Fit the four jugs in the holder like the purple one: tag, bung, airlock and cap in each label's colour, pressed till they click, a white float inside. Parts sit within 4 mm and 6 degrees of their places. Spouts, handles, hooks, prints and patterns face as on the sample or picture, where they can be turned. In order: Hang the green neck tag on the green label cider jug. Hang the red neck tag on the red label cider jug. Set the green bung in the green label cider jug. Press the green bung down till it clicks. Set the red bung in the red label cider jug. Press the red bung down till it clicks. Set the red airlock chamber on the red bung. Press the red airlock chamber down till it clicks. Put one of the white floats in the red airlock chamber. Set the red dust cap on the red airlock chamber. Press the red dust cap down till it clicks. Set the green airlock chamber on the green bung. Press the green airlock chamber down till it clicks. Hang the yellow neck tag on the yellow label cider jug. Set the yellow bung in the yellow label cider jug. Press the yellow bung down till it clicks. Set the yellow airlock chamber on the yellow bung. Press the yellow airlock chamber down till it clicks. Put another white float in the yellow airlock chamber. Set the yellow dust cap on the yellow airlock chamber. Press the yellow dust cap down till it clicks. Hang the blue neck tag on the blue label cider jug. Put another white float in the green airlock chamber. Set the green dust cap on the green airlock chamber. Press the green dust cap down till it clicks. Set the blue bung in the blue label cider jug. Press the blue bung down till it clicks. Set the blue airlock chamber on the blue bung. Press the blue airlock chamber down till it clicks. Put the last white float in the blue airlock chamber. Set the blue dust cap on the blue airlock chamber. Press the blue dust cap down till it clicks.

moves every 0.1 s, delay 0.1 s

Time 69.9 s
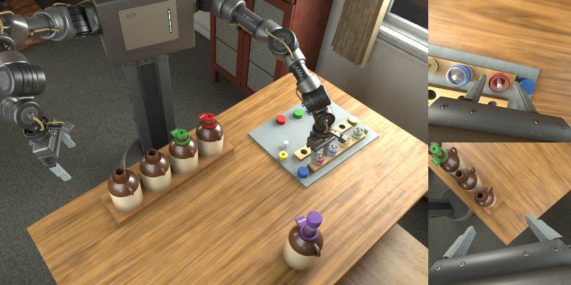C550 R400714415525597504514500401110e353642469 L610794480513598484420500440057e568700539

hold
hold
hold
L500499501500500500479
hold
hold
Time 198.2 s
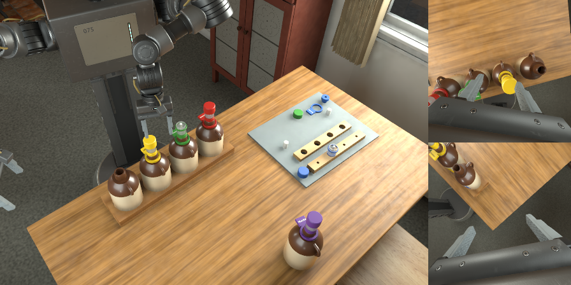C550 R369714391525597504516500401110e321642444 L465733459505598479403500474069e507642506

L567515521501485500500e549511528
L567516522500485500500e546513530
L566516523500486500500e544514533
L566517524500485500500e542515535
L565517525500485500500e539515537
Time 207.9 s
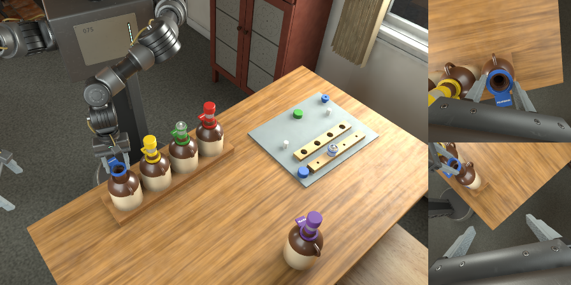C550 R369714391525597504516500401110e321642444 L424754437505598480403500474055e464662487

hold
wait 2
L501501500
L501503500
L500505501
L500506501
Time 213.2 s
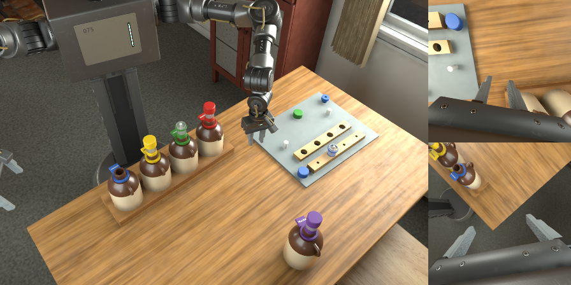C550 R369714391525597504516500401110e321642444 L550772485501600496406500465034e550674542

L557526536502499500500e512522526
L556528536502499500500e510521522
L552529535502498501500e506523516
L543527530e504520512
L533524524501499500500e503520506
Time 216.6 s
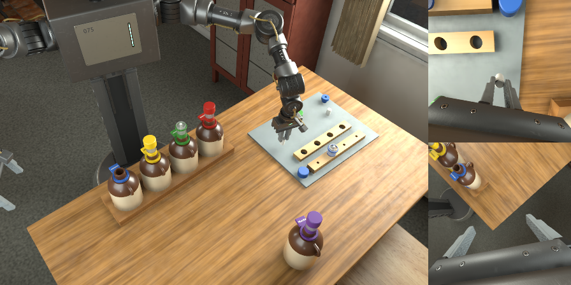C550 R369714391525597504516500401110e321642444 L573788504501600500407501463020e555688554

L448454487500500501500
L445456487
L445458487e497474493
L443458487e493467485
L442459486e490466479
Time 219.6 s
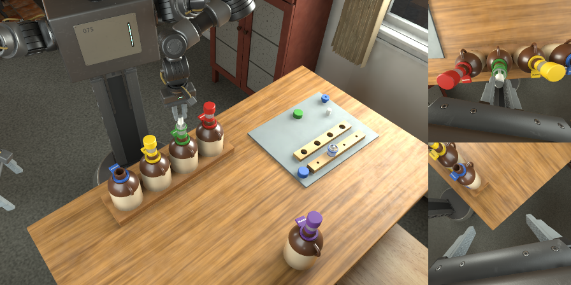C550 R369714391525597504516500401110e321642444 L475735480500600500407500463020e520643515

L500506500
L500506500
L500506501
L500507501
L500507501
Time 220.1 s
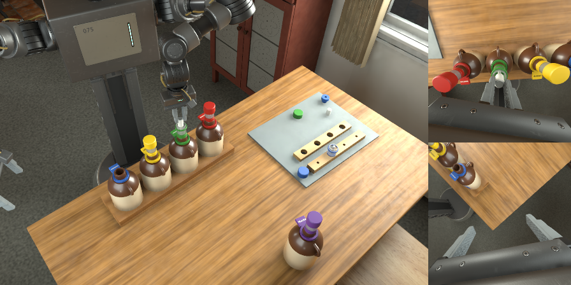C550 R369714391525597504516500401110e321642444 L475738480500600500407500463020e521645514

L501507500
L501506500
L500506500
L500506500
L500506500
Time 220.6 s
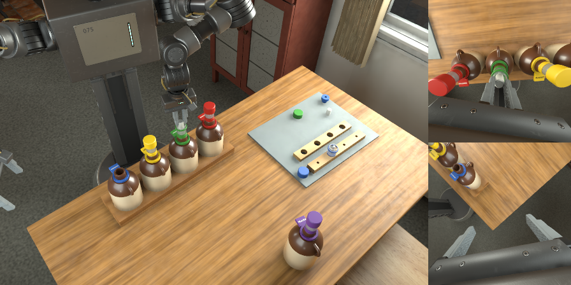C550 R369714391525597504516500401110e321642444 L475741480500600500407500463020e521648513

L500505500
L500503500
hold
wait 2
L500500500500500500513
hold
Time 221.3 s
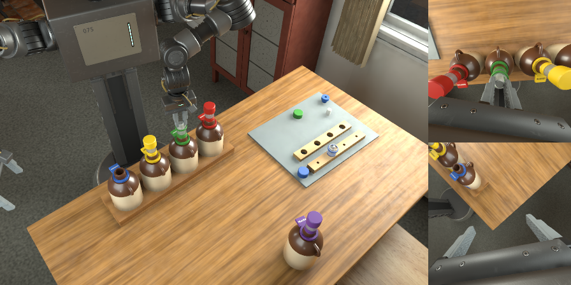C550 R369714391525597504516500401110e321642444 L475743480500600500407500463020e521649512

hold
hold
L500496501
L500489501e498488505
L507478504500497500500e502482513
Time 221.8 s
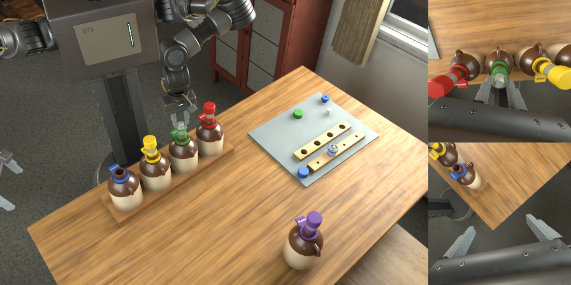C550 R369714391525597504516500401110e321642444 L475741480500600500407500463033e521647513

L517468510499491499500
L533468518497484498525
L549477527496477497500
L559491532495473497500
L562501534496471497500e536500552
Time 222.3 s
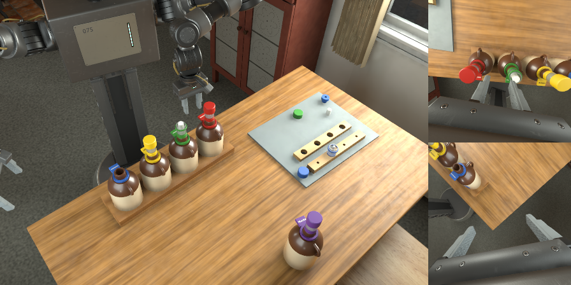C550 R369714391525597504516500401110e321642444 L491730489503600496421500439055e532641531

L562509534496471496500e530499551
L560512533497471495500e527504548
L560516533497472495500e526514545
L560518533498472495500
L560521534498472494500
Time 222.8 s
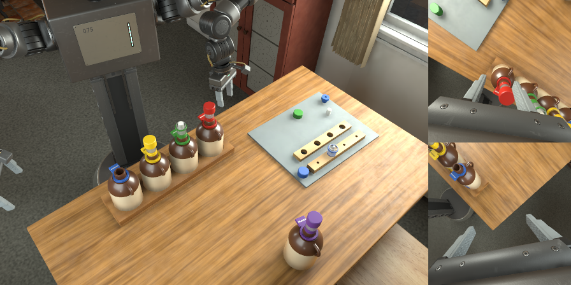C550 R369714391526597504516500401110e321642444 L518735503512599494454500411058e544643550

L560522534499472494500
L559524534499473494500
L559525533500473494500e514525534
L558527533500473493500e511524530
L558528533500473493500e508523526
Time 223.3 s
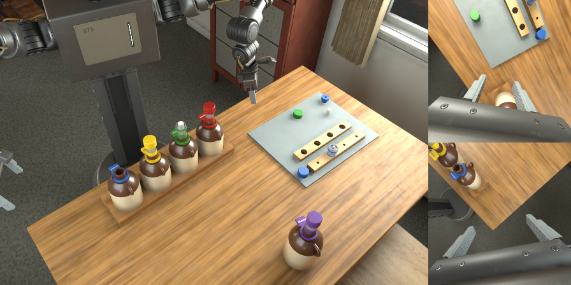C550 R369714391525597504516500401110e321642444 L549747521523597501502500400058e554658572

L557530533501473494500e508527523
L556531532501474494500e507528519
L555533533502474494500e505524512
L554534533502475494500
L552535531503475495500
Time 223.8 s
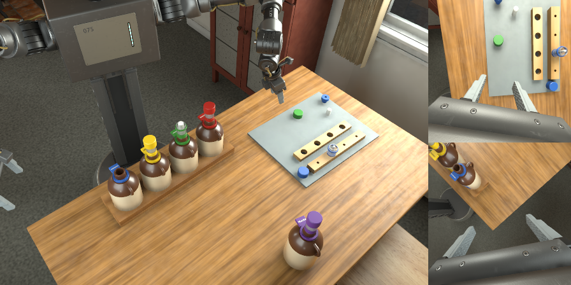C550 R369714391525597504516500401110e321642444 L575763537528595514544500410058e557670580

L552538530503476495500e503527497
L548541527503478495500e503532492
L545545527503479496500e503535486
Re499497500 L538545522502482497500e501533482
L528542516502487497500e499532480
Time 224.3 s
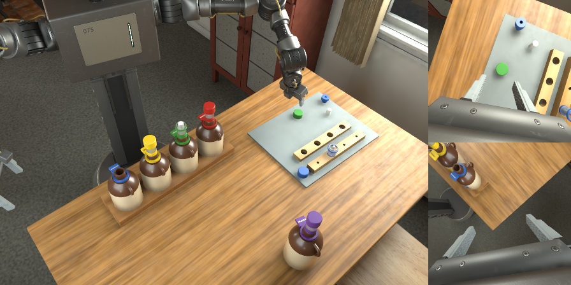C550 R369714391525597504516500401110e321642444 L597782551526592529574501432058e558684576

L517534508501492498500e498528485
L508524503e498519491
L503514501e499511496
L500507499
hold
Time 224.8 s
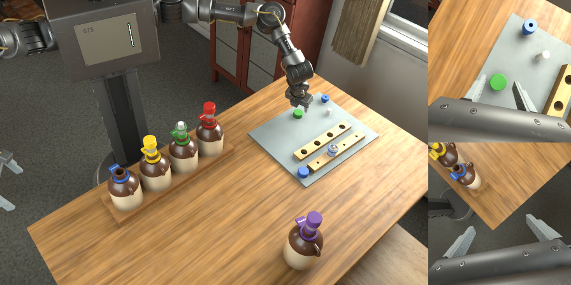C550 R369714391525597504516500401110e321642445 L601793554525591532578500438058e558693571

hold
hold
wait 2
L499507500
L499515500500499499500
L499520500
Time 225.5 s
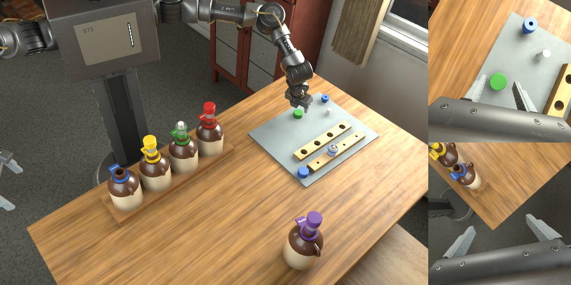C550 R369714391525597504516500401110e321642445 L601795554525591532578500438058e558694570

L500517500
L500512500
L500507500
L500503500
L500501500
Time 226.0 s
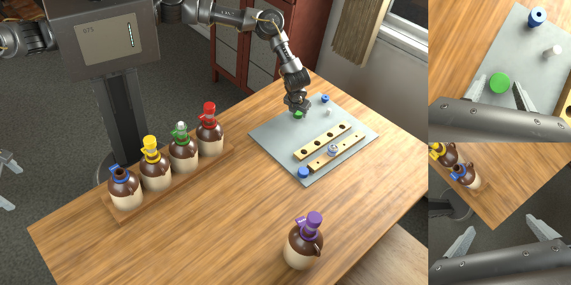C550 R369714391525597504516500401110e321642445 L601801554526591532579500438058e557698568

hold
hold
L500500500500500500479
hold
hold
hold
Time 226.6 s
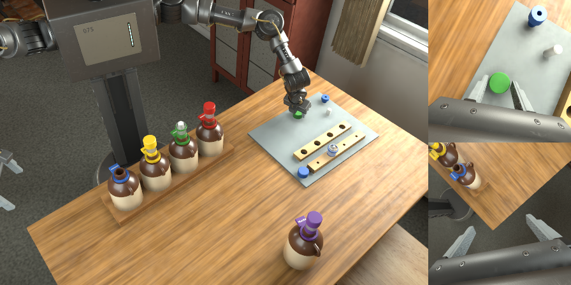C550 R369714391525597504516500401110e321642445 L601802554526591532579500438043e557698568

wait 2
L499496500
L497489498500500500490
L491478491499500501500
L481466482
L471458473499500501500
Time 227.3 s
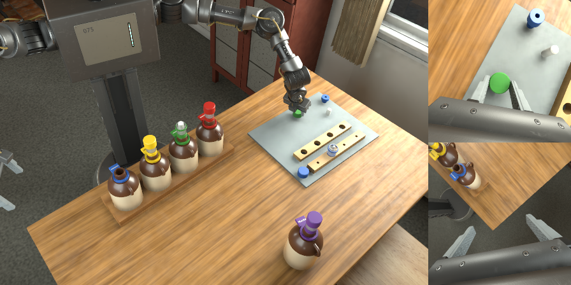C550 R369714391525597504516500401110e321642445 L599796551525592531579500438043e558693570

L464455467499500501500
L460454463499500502500e500472488
L458456463499500502500e497466480
L456457463499500502500e495460474
L454458464e492459471
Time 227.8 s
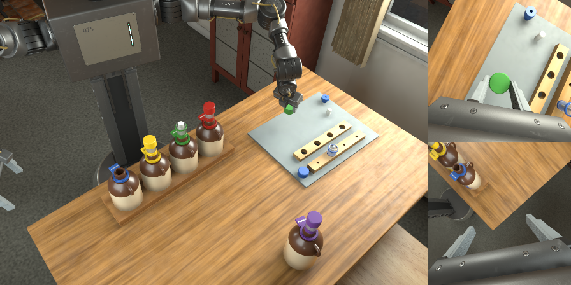C550 R369714391525597504516500401110e321642445 L582775535524593529578499438043e557679565

L452458465499500502500e488455467
L451459466499499502500e484454465
L449460466499499502500e481454466
L448462467499499502500e479460467
L446463467498500502500e475459468
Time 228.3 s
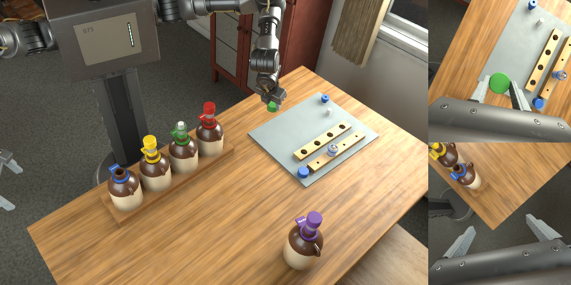C550 R369714391525597504516500401110e321642445 L559756519522594527579499438043e550659550

L446465468498500502500e473461469
L445466470499500502500e472466470
L443467470499500502500e468465470
L441468471499500502500e465467471
L440469471498500502500e464470472
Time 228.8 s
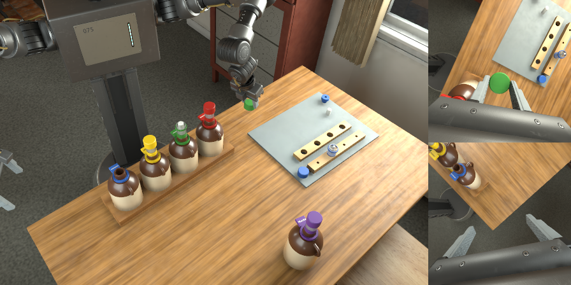C550 R369714391525597504516500401110e321642445 L533740504520595524579499438043e536641535

L439472472498500503500e466477474
L438475473
L436478474498500502500e459479473
L435482475498500502500e455479474
L434488476e456485474
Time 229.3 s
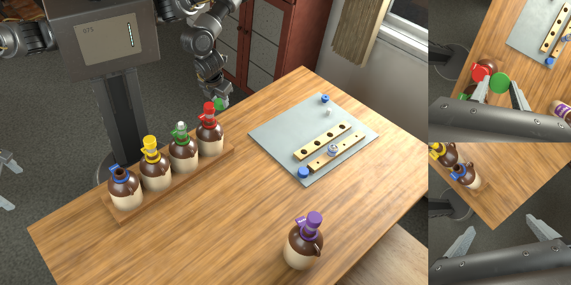C550 R369714391525597504516500401110e321642445 L504727491518596521579499438043e518630523

L434497478499500502500e460496471
L443510482499500502500e468507471
L458522487499500502500e478515473
L475527492e489518479
L488523496
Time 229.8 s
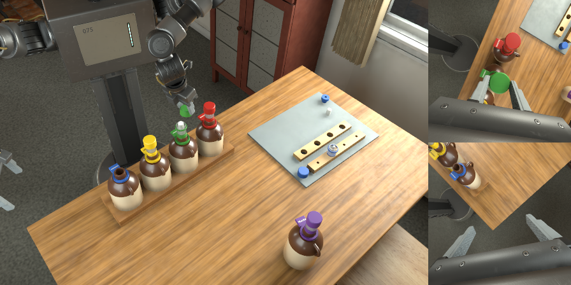C550 R369714391525597504516500401110e321642445 L478730482516597519579500438043e503633510

L496515499499500501500
hold
hold
hold
hold
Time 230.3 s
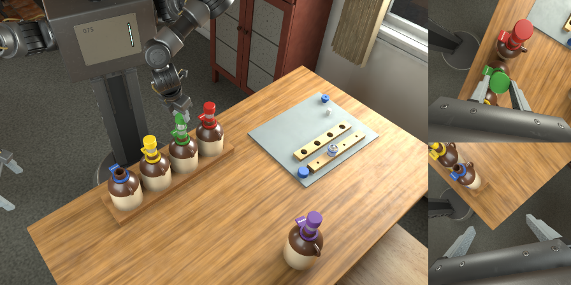C550 R369714391525597504516500401110e321642445 L476735482515597518579500438043e503636508

hold
L501500500
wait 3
L500504500
L500508500
L500511500
L500509500
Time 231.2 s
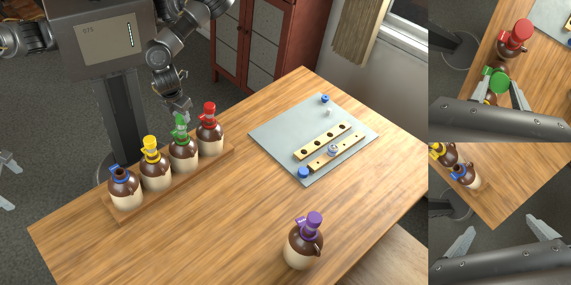C550 R369714391525597504516500401110e321642445 L476737481515597519579500438043e504638507

L498506499
L497503497
L497501497
L498500497501500499500
L498501498504500497500
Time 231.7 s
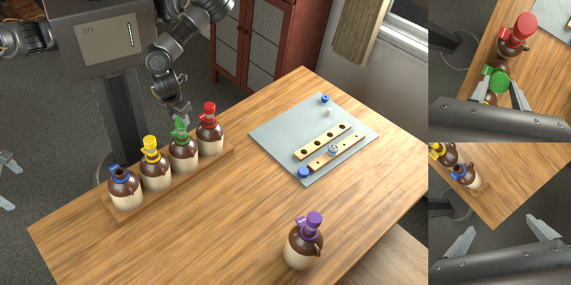C550 R369714391525597504516500401110e321642445 L475739481515597519579500438043e502639505

L498503497507500494500
L498503498509500492500
L499503499509500492500
L500502500506500495500
hold
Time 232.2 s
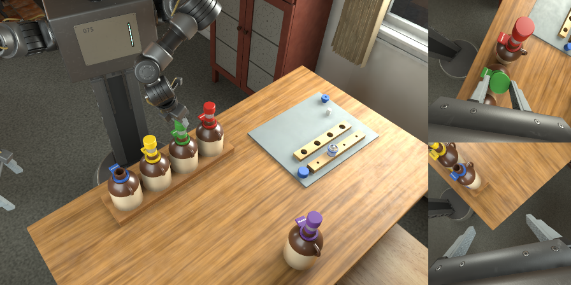C550 R369714391525597504516500401110e321642445 L475740480524592531579500438043e491642499

hold
hold
hold
hold
L500500500500500499510
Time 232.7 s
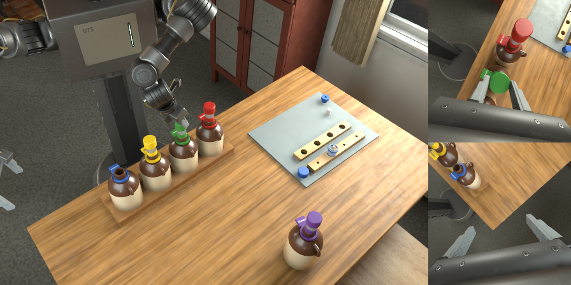C550 R369714391525597504516500401110e321642445 L475741480525591532579500438043e491642499

L501500501500500500509
L501500501500500500500
hold
L500499500
L499494500
